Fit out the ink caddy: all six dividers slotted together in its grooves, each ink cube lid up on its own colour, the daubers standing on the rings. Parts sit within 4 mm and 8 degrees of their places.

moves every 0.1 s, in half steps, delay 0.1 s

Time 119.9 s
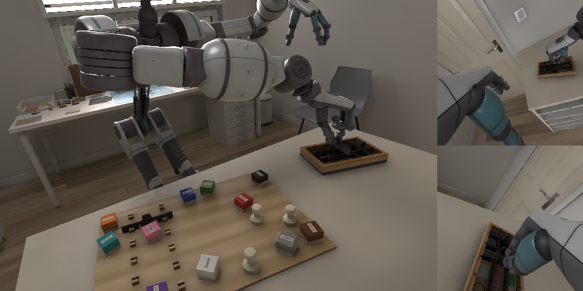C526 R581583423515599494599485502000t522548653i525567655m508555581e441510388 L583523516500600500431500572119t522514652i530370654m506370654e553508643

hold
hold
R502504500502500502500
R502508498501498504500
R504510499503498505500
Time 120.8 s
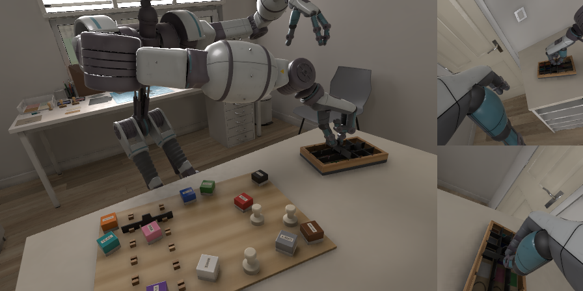C526 R582586423512599496599488503000t522548653i525567655m508555581e442510388 L583523516500600500431500572119t522514652i530370654m506370654e553508643

R500508502502500500500e500500500
R500506500506500501500e502498500
R500508500508500502500
R500500500500500500500
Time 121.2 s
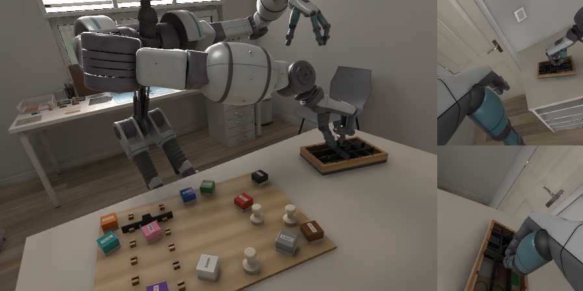C526 R582587423512599499599488502000t522548653i525567655m508555581e442511388 L583522516500600500431500572119t522514652i530370654m506370654e553508643

R500498502498500500500
R501496504
hold
hold
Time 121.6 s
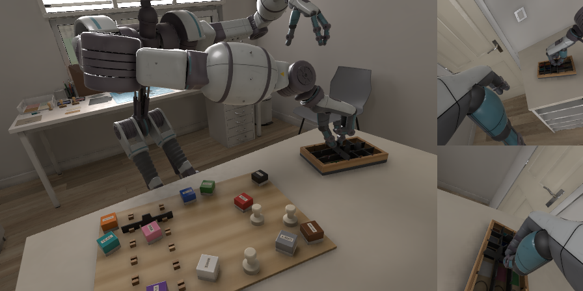C526 R582587423512599498599488503000t522548653i525567655m508555581e442511388 L583522516500600500431500572119t522514652i530370654m506370654e553508643

hold
R500492502504500501500
R500484502
R500480500500500500500
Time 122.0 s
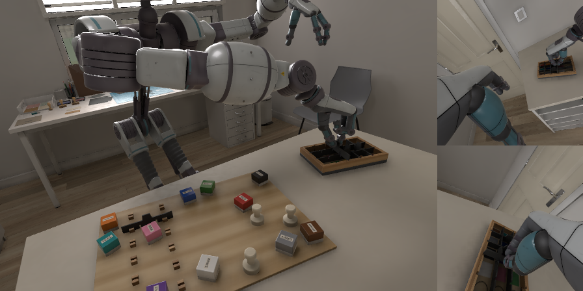C526 R582586423511599500599489502000t522548653i525567655m508555581e442510388 L583523516500600500431500572119t522514652i530370654m506370654e553508643

R500486498496500499500
R501492496496500499500
hold
hold
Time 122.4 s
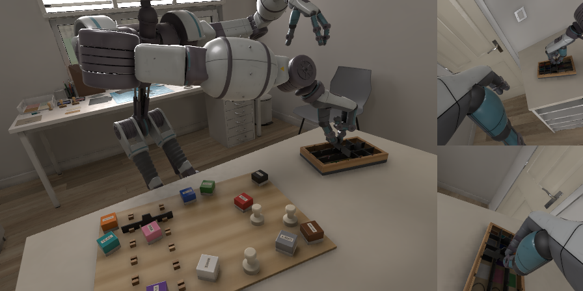C526 R582584423512599498599488503000t522548653i525567655m508555581e442509388 L583523516500600500431500572119t522514652i530370654m506370654e553508643

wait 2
R500500502498500500500
R500502502496500499500
R498502502494500499500
R498502502494498499500
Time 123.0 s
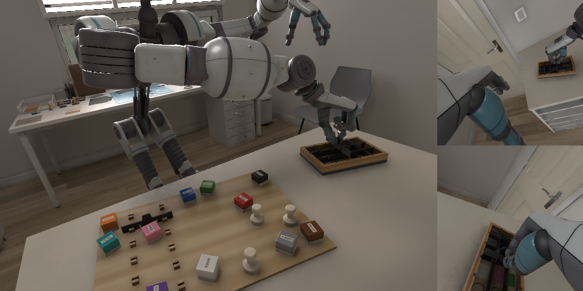C526 R582584423512599496599488503000t522548653i525567655m508555581e442509388 L583523516500600500431500572119t522514652i530370654m506370654e553508643

R497502503494498499500
R497502503493500496500
R499504504493500496500
R500506502494500499500
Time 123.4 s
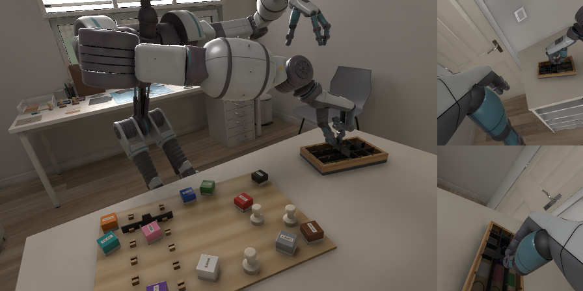C526 R581584423514599492599487504000t522548653i525567655m508555581e442509388 L583523516500600500431500572119t522514652i530370654m506370654e553508643

R500508502496500499500
R498510502
R498510502500500500500
R500508500502500500500
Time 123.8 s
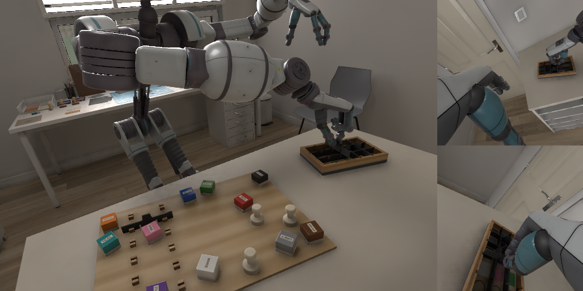C526 R581586423515598489599486504000t522548653i525567655m508555581e442510388 L583523516500600500431500572119t522514652i530370654m506370654e553508643

R500506500504500501500
R500506500506500501500
R500504498508500502500
R501506496508500502500
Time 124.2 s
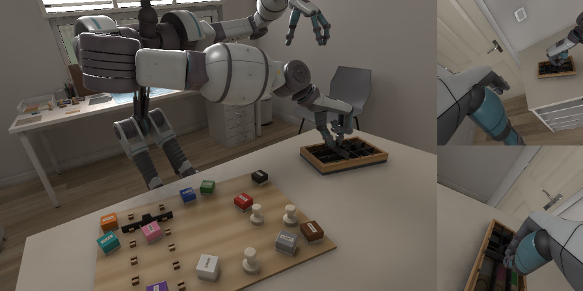C526 R581587423514599491599486504000t522548653i525567655m508555581e441511388 L583523516500600500431500572119t522514652i530370654m506370654e553508643

R501506496
R500510498
R500510500
R500512500
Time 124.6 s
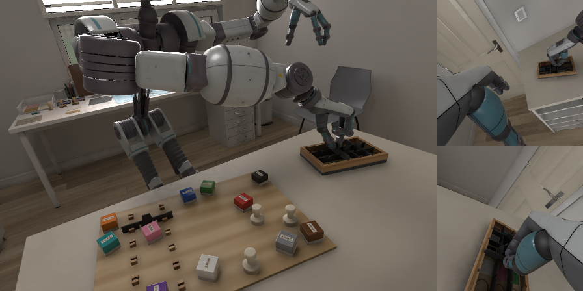C526 R581588423513599495599487503000t522548653i525567655m508555581e441512388 L583523516500600500431500572119t522514652i530370654m506370654e553508643

R500512500
R500512500
R500510500
R500510500e500498500
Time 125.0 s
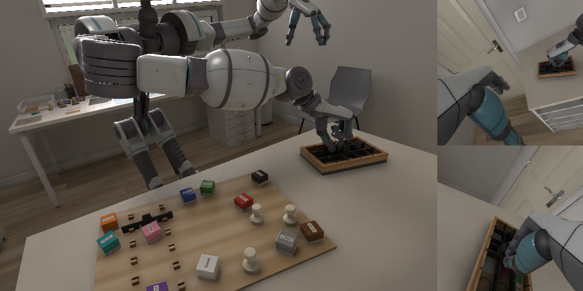C526 R581591423513599495599487503000t522548653i525567655m508555581e442514388 L583523516500600500431500572119t522514652i530370654m506370654e553508643

hold
R500500500
hold
hold
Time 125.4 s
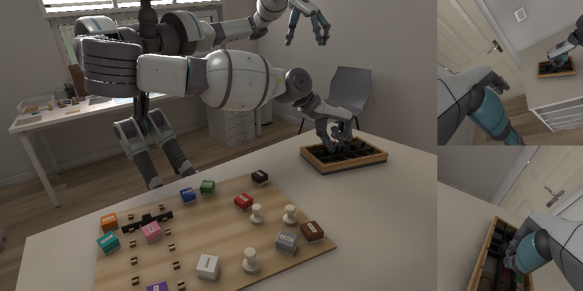C526 R581591423514599495599487503000t522548653i525567655m508555581e442513388 L582522516500600500431500572119t522514652i530370654m506370654e553508643

hold
hold
hold
R500502500t501503499
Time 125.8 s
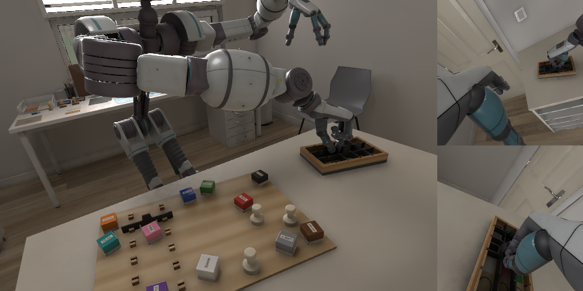C526 R581591423513599495599487503000t522548653i525567655m508555581e442513388 L583522516500600500431500572119t522514652i530370654m506370654e553508643

Rt501501500i500498500
Rt500499500i500501500
R500504500
Rt500499500i500501499
R500500500t500499500i499503500
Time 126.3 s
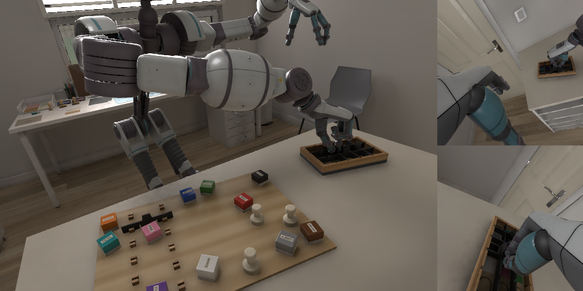C526 R581591423514599495599487503000t522546653i525566656m508555581e442513388 L583522516500600500431500572119t522514652i530370654m506370654e553508643

R498488500t500498500i499505500
R496472499t500494500i499509499m500500502
R489446495500502500500t500494500i499512498m500499507
R474428488502508500500t500502500i500505498m500500507
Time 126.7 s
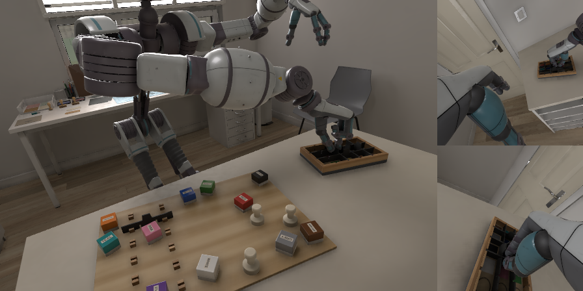C526 R581588423513599495599487503000t521542653i524570656m508555582e440511387 L583523516500600500431500572119t522514652i530370654m506370654e553508643

R442440475504518501500t500501500i500502500m500501505
R412466462504526501500t500500501i500499501m500500503e416480463
R393488455504530501500t500499500m500500503e406488462
R390494453504532501500e403494466
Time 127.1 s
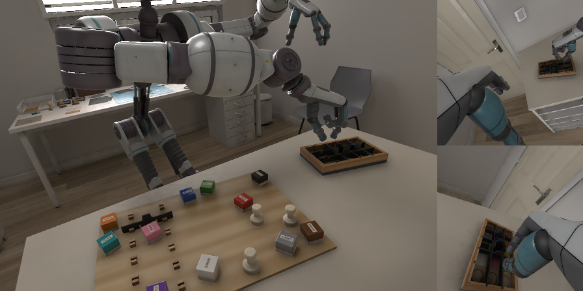C526 R568578417513599495599487490002t521542653i524574655m508555589e426506381 L583523516500600500431500572119t522514652i530370654m506370654e553508643

R389500455505534503500m500500503e402502470
R389504455505534503500e405504475
R391502455503532503500e404504479
R389502455503532503500e404504482
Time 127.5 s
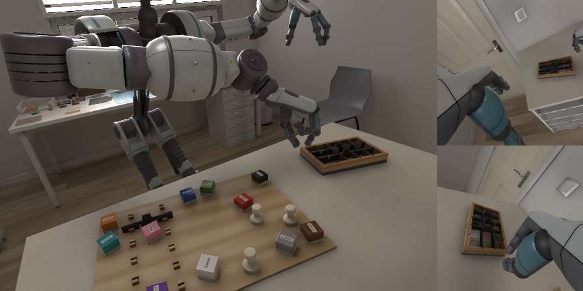C526 R546577408512599495594487467002t522542653i524574655m508555592e405507375 L583523516500600500431500572119t522514652i530370654m506370654e553508643

R389500455503534503500e407498487
R389500455503534503500e408498492 Le500498500
R391500455501534504500e411500496
R392500453501534504500e410502500
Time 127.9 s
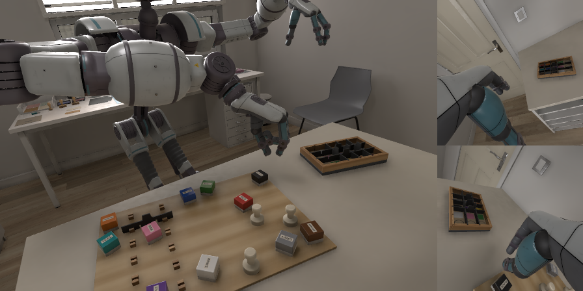C526 R526577400510599495585489448002t522542653i524574655m508555593e390508374 L583523516500600500431500572119t522514652i530370654m506370654e553509643

R390504453503534503500e407500504 Le500502498
R390504453503532503500e404502507
R389504455502532502500e410500510
R392498453502534502500e407500514
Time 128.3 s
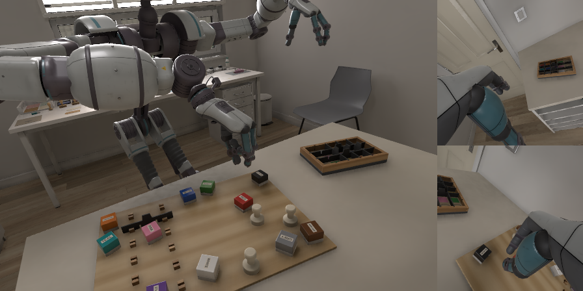C526 R501577389508600495569491428002t522542653i524574655m508555593e366508375 L583523516500600500431500572119t522514652i530370654m506370654e553508643

R389504455503534505500e412504517
R390498453502534502500e409500523 Le500496500
R389504455501534504500e408506525
R390500453502534502500e413500530
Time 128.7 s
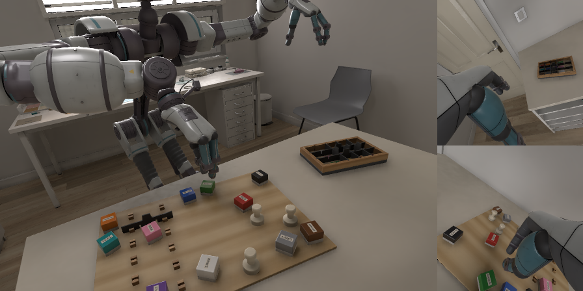C526 R482577381506600494553492416002t522542653i524574655m508555593e352509378 L583523516500600500431500572119t522514652i530370654m506370654e553509643

R389504455502534502500
R391502455502532502500
R399500457502530502500
R406502461501528504500
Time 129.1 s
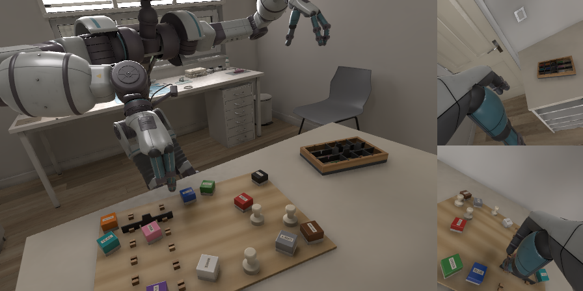C526 R460577372505600494532493406002t522542653i524574655m508555593e333510385 L583523516500600500431500572119t522514652i530370654m506370654e553508643

R431500470500522502500
R457500480500514502500
R481502492
R495502497
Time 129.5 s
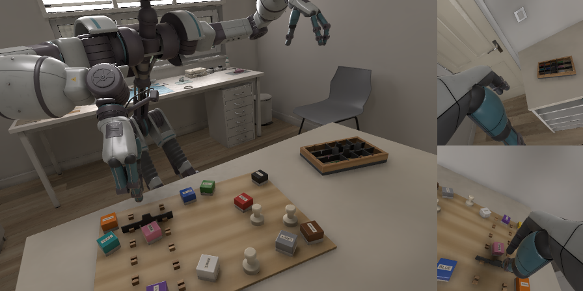C526 R445577366503600494517493402002t522542653i524574655m508555593e322511391 L582522516500600500431500572119t522514652i530370654m506370654e553508643

hold
hold
hold
R502508498
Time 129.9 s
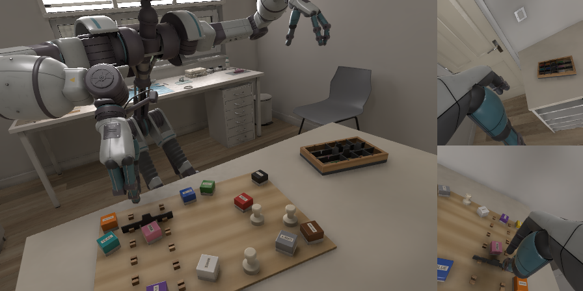C526 R444577365502600494517493402002t522542653i524574655m508555593e322511391 L583523516500600500431500572119t522514652i530370654m506370654e553508643

R503518495
R506536491e514498493
R508550490500502500500
R508554494
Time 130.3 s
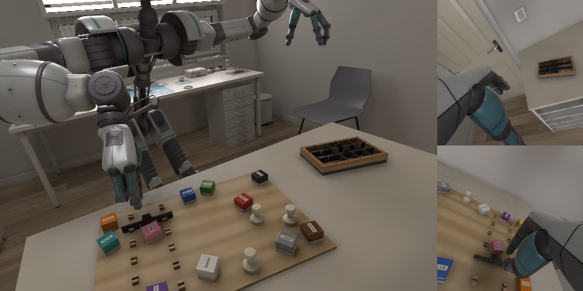C526 R445582364502600494517493402002t522542653i524574655m508555593e323511390 L583522516500600500431500572119t522514652i530370654m506370654e553508643

R503552497t500501500i500499500
R500538498t500504500i500496500
R500524500i500496500
R500512502t500504500i501495500
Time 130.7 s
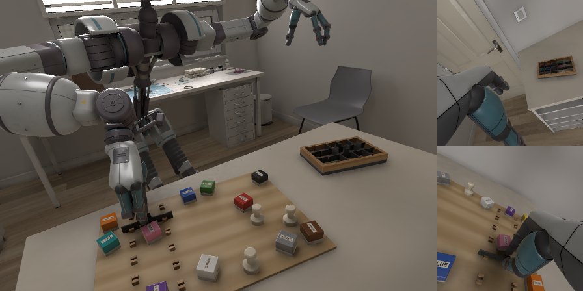C526 R446592363502600494516494401000t522544653i524572655m508555593e326513388 L583523516500600500431500572119t522514652i530370654m506370654e553508643

Rt500504500i501495500
R500500500i501495500
Ri500497500
Rt500502499i500497499m500500499
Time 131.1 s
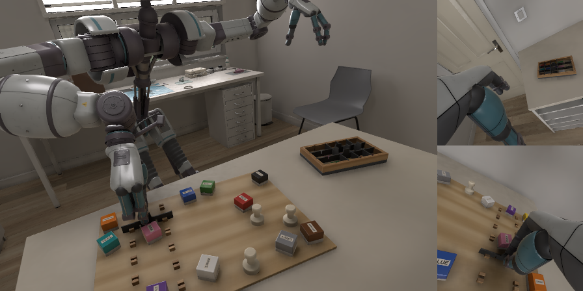C526 R446592363502600494516493401000t522547653i525568656m508555593e326513388 L583523516500600500431500572119t522514652i530370654m506370654e553508643

Rt500505498i500495498m500499496
Ri501495498
Rt500507498i501494498m500500496
Rm500500496
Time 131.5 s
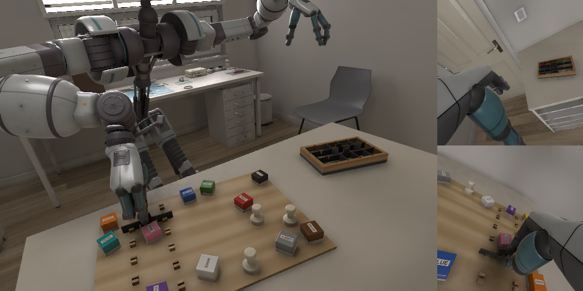C526 R446592363502600494516493401000t521548653i525567655m508554589e326513388 L583523516500600500431500572119t522514652i530370654m506370654e553508643

R500494500m500500496
R500482500m500500496
R504458501500498500500
R507430504t501505499m500501497
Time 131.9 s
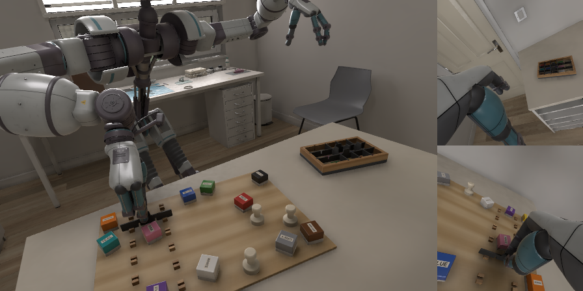C526 R446589363502600494516493402000t521548653i525567655m508554584e326513389 L583523516500600500431500572119t522514652i530370654m506370654e553508643

R530424513500490500500
R562440526500480502500e542482479
R592466539500470502500e569480466
R605486544500468502500
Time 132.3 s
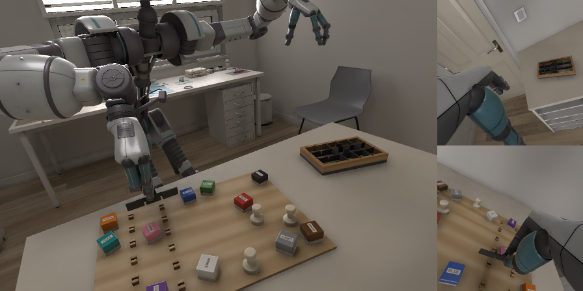C526 R454577367502600493525493404000t521548653i525567655m508555582e328510387 L582522516500600500431500572119t522514652i530370654m506370654e553508643

R607496545500466500500
R607498545500466500500
R606500546500464500500e584496472
R606500546500464500500e588490475
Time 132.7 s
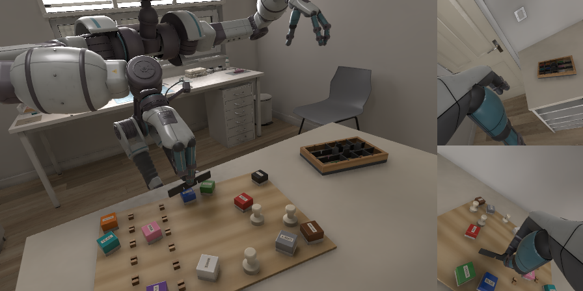C526 R478576377503600494550493414000t521548653i525567655m508555582e350508378 L583522516500600500431500572119t522514652i530370654m506370654e553508643

R606500546500466498500e589488479
R606502546500466498500
R606498546498466498500
R604500546498466498500e589498489
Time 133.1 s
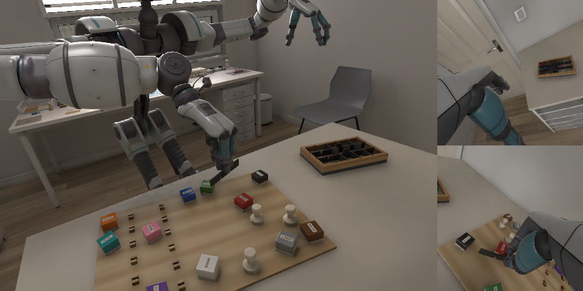C526 R497576386504600495567494426000t521548653i525567655m508555582e364507375 L583523516500600500431500572119t522514652i530370654m506370654e553509643

R604500546498466498500e590494493 Le498496502
R607500545498466500500e589496495
R609498545498464500500e592498500
R606504546500464500500e593500505
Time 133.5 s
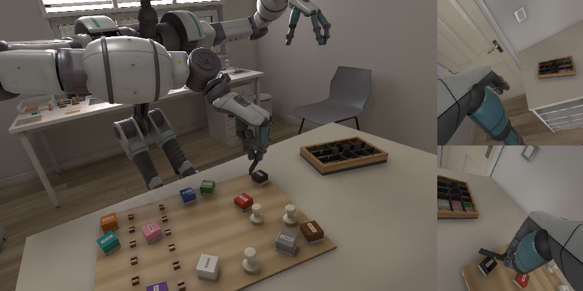C526 R519576395504600494583493445000t521548653i525567655m508555582e383506374 L583522516500600500431500572119t522514652i530370654m506370654e553508643

R607500545500466498500e590498508
R605500544498466498500e590498510 Le500502500
R605502544498466498500e591500514
R605502544498466498500e592500519
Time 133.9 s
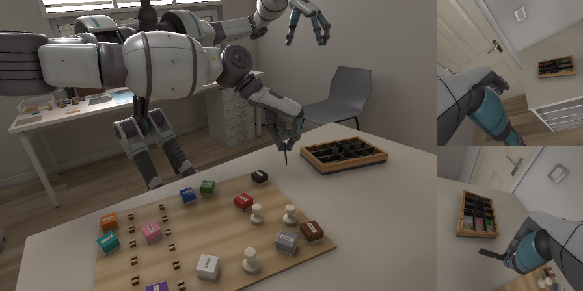C526 R543576406505600495595493469000t521548653i525567655m508555582e407505376 L582523516500600500431500572119t522514652i530370654m506370654e553508643

R607498545498466498500e591502523
R607502545498466498500e592506527
R599506541498468498500e590504530
R587516534498472498500
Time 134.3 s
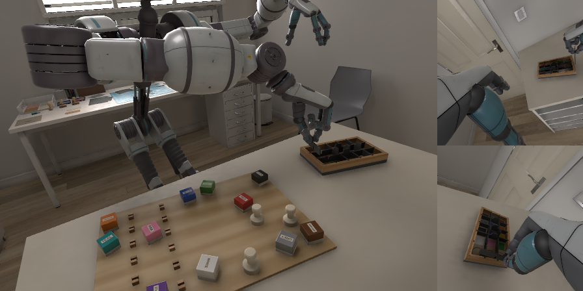C526 R562576414507600495599493490000t521548653i525567655m508555582e422505380 L583522516500600500431500572119t522514652i530370654m506370654e553508643

R560524524498480498500
R528526510
R506522499
R497518497
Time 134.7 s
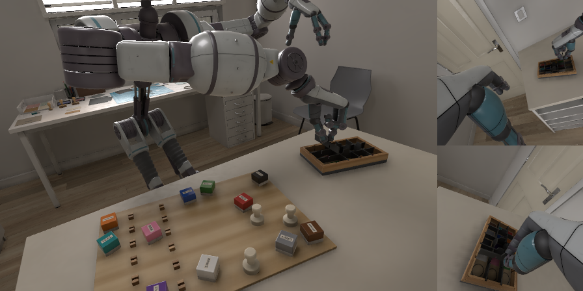C526 R573580419507600495600493502000t521548653i525567655m508555582e434507384 L583523516500600500431500572119t522514652i530370654m506370654e553508643

R496512499
R500508500
hold
hold
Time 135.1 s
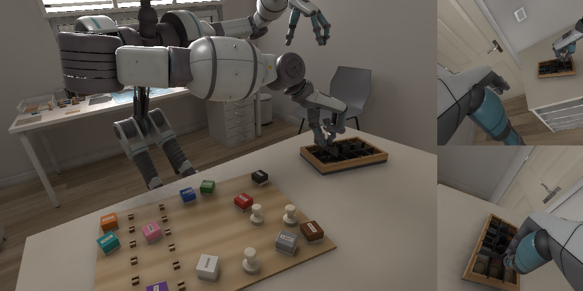C526 R572583418508600495600492502000t521548653i525567655m508555582e434509384 L583523516500600500431500572119t522514652i530370654m506370654e553508643

hold
R498500500
hold
R500502500
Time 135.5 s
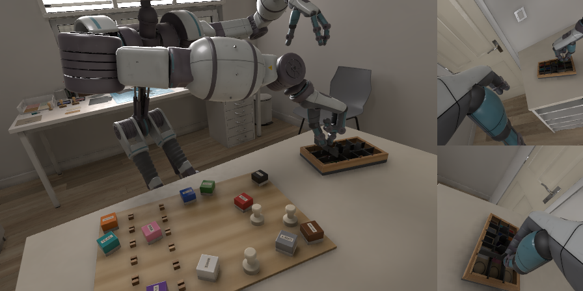C526 R572583418508600495600492501000t521548653i525567655m508555582e434509384 L583523516500600500431500572119t522514652i530370654m506370654e553508643

R500504500500500502500
R500508498500502502500
R500510498
R500512500
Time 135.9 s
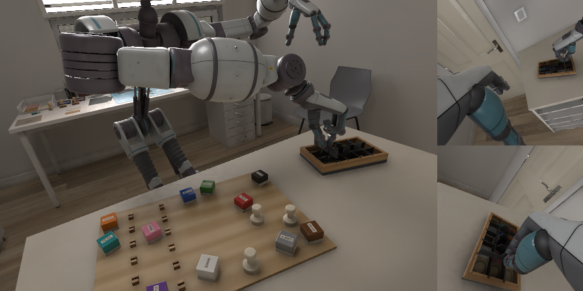C526 R572584418507600495600493501000t521548653i525567655m508555582e434510384 L583523516500600500431500572119t522514652i530370654m506370654e553508643

R500510502
R500510502
R500508502502500500500
R500508502504500501500
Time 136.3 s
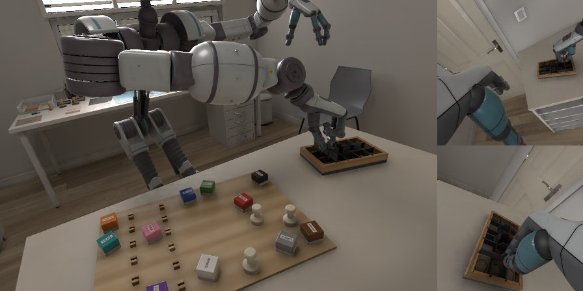C526 R572586418507600495600493501000t521548653i525567655m508555582e434511384 L583523516500600500431500572119t522514652i530370654m506370654e553508643

R500506500506500501500
R500506498506500501500e502498500
R501506496506500501500
R501506496506500501500
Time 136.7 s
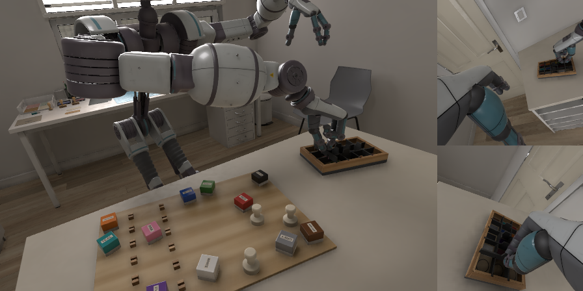C526 R572587418506600499600494500000t521548653i525567655m508555582e434512384 L583523516500600500431500572119t522514652i530370654m506370654e553508643

R500508498
R500510498
R500510500
R500510500
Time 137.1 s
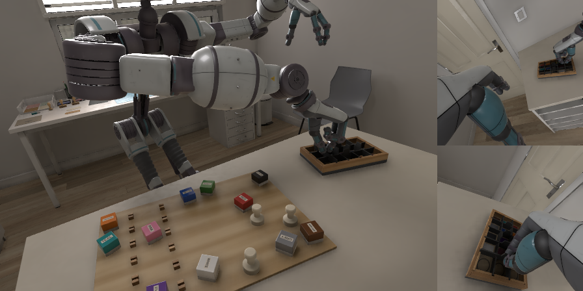C526 R572589418506600501600494500000t521548653i525567655m508555582e434513384 L583523516500600500431500572119t522514652i530370654m506370654e553508643

R500510500
R500512500
R500510500
R500510500
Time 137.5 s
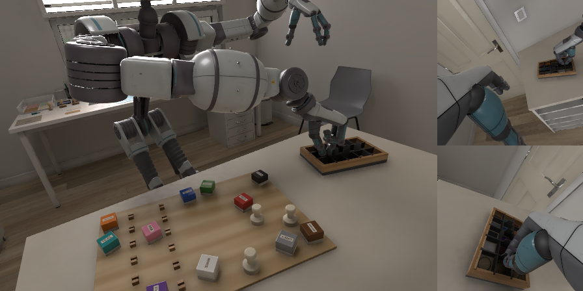C526 R572591418506600501600494500000t521548653i525567655m508555582e435514385 L583523516500600500431500572119t522514652i530370654m506370654e553508643

hold
R500500500
hold
hold
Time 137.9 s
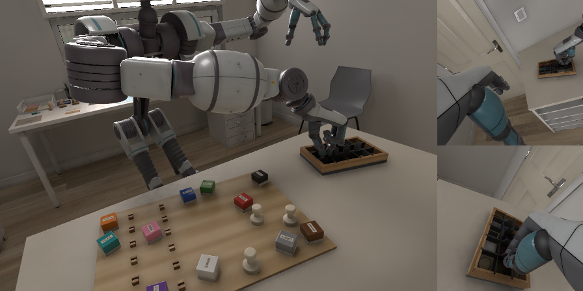C526 R572591418506600501600494500000t521548653i525567655m508555582e435514385 L583523516500600500431500572119t522514652i530370654m506370654e553508643

hold
hold
hold
R500502500i501495499m500500499
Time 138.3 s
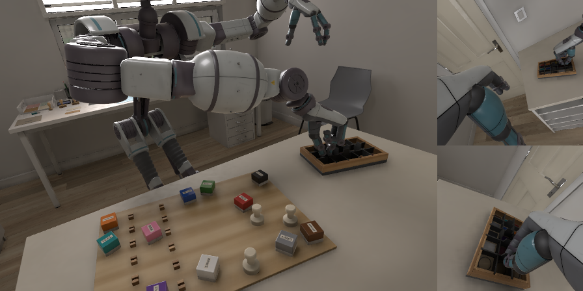C526 R572591418506600501600494500000t521548653i525567655m508555582e435514385 L583522516500600500431500572119t522514652i530370654m506370654e553508643

Rt500502500i500498500
Rt500499500i500500499m500500501
Ri500501500m500500501
R500504498t500499500
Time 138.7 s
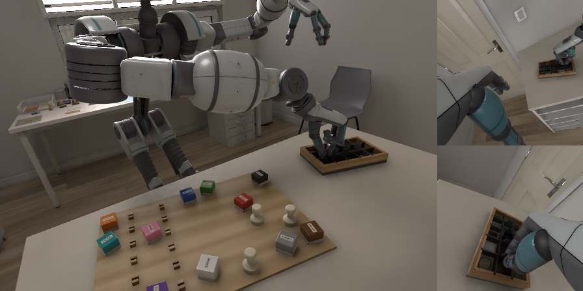C526 R572591418506600501600494500000t521547653i525568655m508555582e435514385 L583522516500600500431500572119t522514652i530370654m506370654e553508643

R500500498t500499500i500501500
R500490500t500497500i499502499
R498474500t500494500i499507499m500500503
R492448498500498500500m500499506
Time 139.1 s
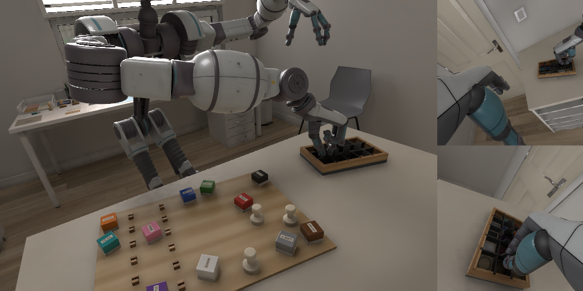C526 R572590418506600501600494500000t521545653i524570655m508555582e435514385 L583523516500600500431500572119t522514652i530370654m506370654e553508643

R481432492500494502500t501500500i500502500m500499506
R451440479500486502500t501498500i500502501m500500506e448468478
R421464468500478502500t500495500i499504500m500499504e421480470
R399486459500472502500t500491500i499508500m500500503e403496466
